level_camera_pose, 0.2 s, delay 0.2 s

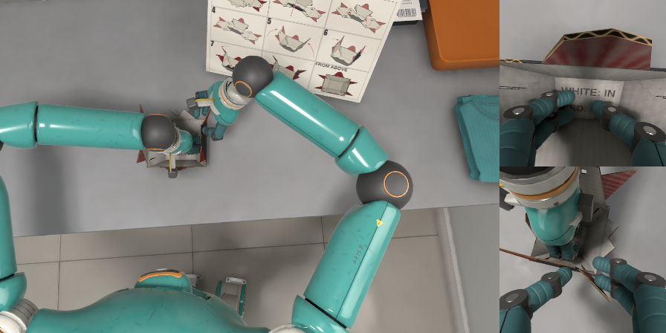R -102 823 284, -46 89 -4, -28 -10 95, 24, tips 0 -21 145, 12 19 146, -12 21 147. L -171 932 252, 3 99 15, -100 3 -1, 18, tips 0 18 145, 12 -17 147, -12 -17 146. Base. Camera 1772, 0 98 21, 100 0 0
R474706321454589496472490595024t500500500i500500500m500500500 L457733313503599515400503499018t500500500i500500500m500500500 B500500500

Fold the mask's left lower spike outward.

R478707319452587508519501598023t500500501m500497499 L457736313501599515400501499027i500482506
